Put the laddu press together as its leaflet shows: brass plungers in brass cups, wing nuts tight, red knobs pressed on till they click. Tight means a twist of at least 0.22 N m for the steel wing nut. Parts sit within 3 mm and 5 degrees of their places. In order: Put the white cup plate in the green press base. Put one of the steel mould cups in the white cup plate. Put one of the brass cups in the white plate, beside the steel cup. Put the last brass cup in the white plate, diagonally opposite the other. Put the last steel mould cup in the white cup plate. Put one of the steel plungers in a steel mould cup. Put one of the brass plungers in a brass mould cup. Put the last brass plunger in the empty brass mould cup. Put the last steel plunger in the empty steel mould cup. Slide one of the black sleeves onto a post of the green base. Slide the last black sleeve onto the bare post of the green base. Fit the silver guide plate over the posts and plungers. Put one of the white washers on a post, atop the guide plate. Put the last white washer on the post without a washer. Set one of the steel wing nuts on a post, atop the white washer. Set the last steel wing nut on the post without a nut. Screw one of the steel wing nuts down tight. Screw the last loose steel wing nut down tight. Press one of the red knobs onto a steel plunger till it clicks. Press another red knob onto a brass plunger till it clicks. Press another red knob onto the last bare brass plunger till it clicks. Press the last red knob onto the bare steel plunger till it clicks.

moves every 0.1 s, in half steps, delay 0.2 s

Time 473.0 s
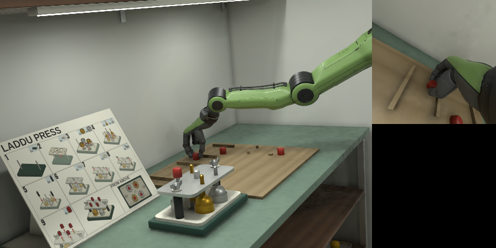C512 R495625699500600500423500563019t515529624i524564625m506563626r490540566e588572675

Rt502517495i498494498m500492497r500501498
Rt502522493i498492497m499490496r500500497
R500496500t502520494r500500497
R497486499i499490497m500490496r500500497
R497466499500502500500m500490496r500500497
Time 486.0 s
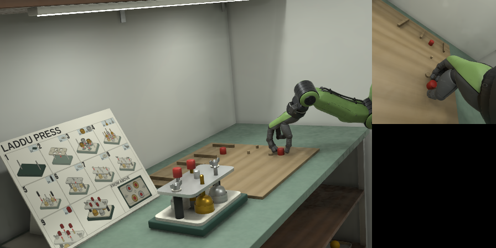C512 R568625689501600500428501569032t515523624i524570625m506571625r490540566e652603696

hold
Rt500505500i500496500m500496500
hold
Rt500505500i500496500m500496500
Rt500504500i500496500m500496500
Rt500504500i500496500m500496500
Rt500504500i500496500m500496500
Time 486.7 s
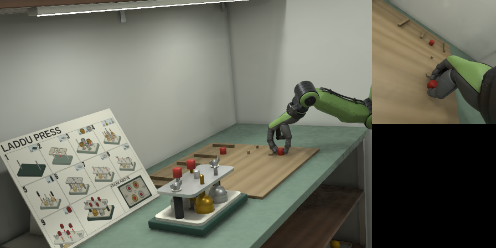C512 R568625689501600500428501569024t515527624i524566625m506567625r490540566e652603696

Rt500501500i500501500m501500500
Rt501511497i499496499m500496498r500500499
R500500500t502521493i498491497m500491496r500500497
Rt503527489i498486495m499487494
R500494500r500500497
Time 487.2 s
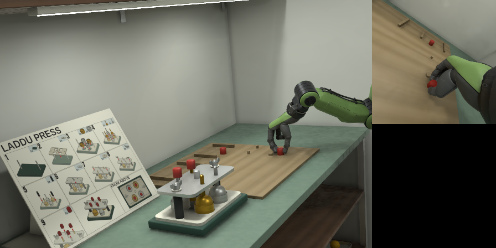C512 R568625689501600500428501569017t515531624i524563625m506564625r490540565e652603696

R497486499500502500500i498485495m499486494r500500497
R496468498500506500500t502525490
R496448498500510500500r500500497
R493430492501508502500
R486416485502498503500i498486495r500501497
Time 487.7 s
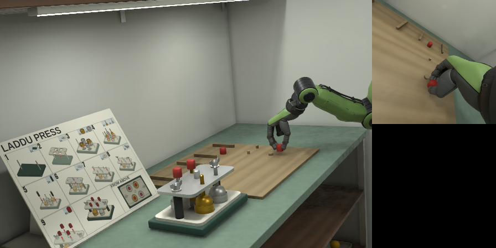C512 R568620688500600500430500571015t516532624i524562625m506563625r490540560e650602695

R474412472504484502500
R457414456507466503500
R438424439505456504500r500501499
R422440425499454498500
R412456415497454495500
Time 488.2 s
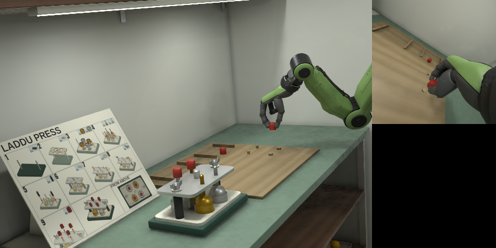C512 R561599681497600503420496560015t515532624i524562625m506563625r490541557e634600691

R408468409497452495500r500501499
R407476407498454497500
R407482407499456498500
R407488407500458500500
R407494407499460503500
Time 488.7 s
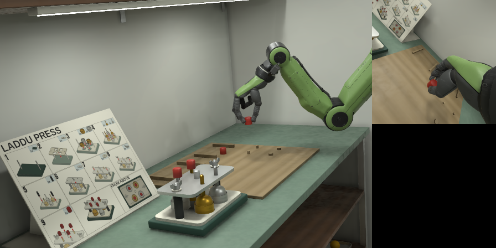C512 R537589659501600500403501523015t515532624i524562625m506563625r490543555e612594668

R407496407499466503500
R407498407499470503500
R407498407499472503500
R408500409499476503500
R415500416498482501500
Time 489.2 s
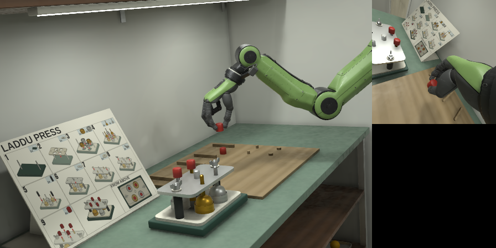C512 R513587635501600501401501490015t515532624i524562625m506563625r490543555e597581649

R427502429498488501500
R444502445499492503500
R460504461499496503500
R475504478
R484504489498500501500
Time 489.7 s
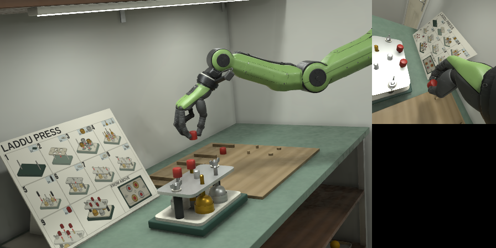C512 R494586616501600501403501475015t515532624i524562625m506563625r490543555e586557639

R492502495
hold
hold
hold
hold
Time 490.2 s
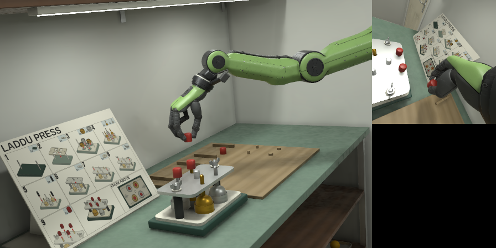C512 R491587613500600501403501475015t515532624i524562625m506563625r490543555e584549637

R498502501
hold
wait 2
R500500500500500500500 B500500504
B500500517
R501500497 B500500536
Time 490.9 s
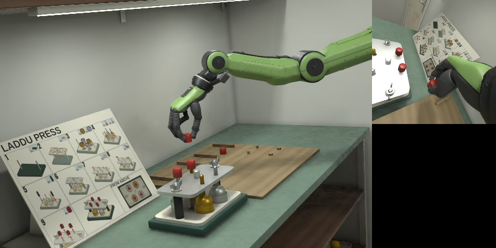C512 R491587614500600500403500475015t515532624i524562625m506563625r490543555e584549637

B500500553
R499500494 B500500562
B500500563
R500498500t501525490i497485494m500487495 B500500556
B500500544
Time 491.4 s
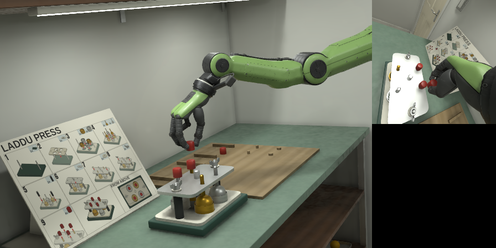C512 R493587586500600500407500462015t515532624i524562625m506563625r490543555e582549623

B500500526
R499500504
hold
R501500504
hold
